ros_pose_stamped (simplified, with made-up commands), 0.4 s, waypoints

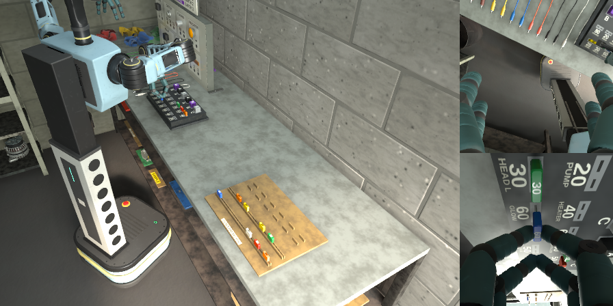R 374 -44 929, -15 -42 -89, 91 -42 4, 1, tips 19 -8 130, 19 10 131, -19 5 130, -19 -4 130. L 402 272 1261, 0 0 -100, 0 -100 0, 112, tips 19 66 131, 19 -66 131, -19 -66 131, -19 66 131. Base. Camera -718 -1222 1828, 64 44 -63, 58 -82 1
right_pose: {position: {x: 0.3741, y: -0.0438, z: 0.9294}, orientation: {x: 0.821, y: 0.522, z: -0.183, w: 0.142}}
right_gripper: {position: 0.0012}
right_thumb: {thumb_x: 0.0185, thumb_y: -0.0076, thumb_z: 0.1302}
right_index: {index_x: 0.0186, index_y: 0.0098, index_z: 0.1309}
right_middle: {middle_x: -0.0186, middle_y: 0.0046, middle_z: 0.1296}
right_ring: {ring_x: -0.0186, ring_y: -0.0045, ring_z: 0.1299}
left_pose: {position: {x: 0.4017, y: 0.2720, z: 1.2608}, orientation: {x: 1.000, y: 0.000, z: -0.001, w: 0.000}}
left_gripper: {position: 0.1117}
left_thumb: {thumb_x: 0.0186, thumb_y: 0.0661, thumb_z: 0.1310}
left_index: {index_x: 0.0186, index_y: -0.0661, index_z: 0.1310}
left_middle: {middle_x: -0.0186, middle_y: -0.0661, middle_z: 0.1310}
left_ring: {ring_x: -0.0186, ring_y: 0.0661, ring_z: 0.1310}
base: {forward: 0.0000, left: 0.0000, turn_left: 0.000}

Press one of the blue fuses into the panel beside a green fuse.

right_pose: {position: {x: 0.3730, y: -0.0438, z: 0.9170}, orientation: {x: 0.821, y: 0.521, z: -0.186, w: 0.140}}
right_gripper: {position: 0.0000}
right_thumb: {thumb_x: 0.0185, thumb_y: 0.0215, thumb_z: 0.1111}
right_index: {index_x: 0.0186, index_y: -0.0351, index_z: 0.0909}
right_middle: {middle_x: -0.0186, middle_y: -0.0345, middle_z: 0.0942}
right_ring: {ring_x: -0.0186, ring_y: 0.0347, ring_z: 0.0935}
left_pose: {position: {x: 0.4016, y: 0.2719, z: 1.2609}, orientation: {x: 1.000, y: 0.000, z: -0.001, w: 0.000}}
base: {forward: -0.0002, left: -0.0004, turn_left: 0.000}
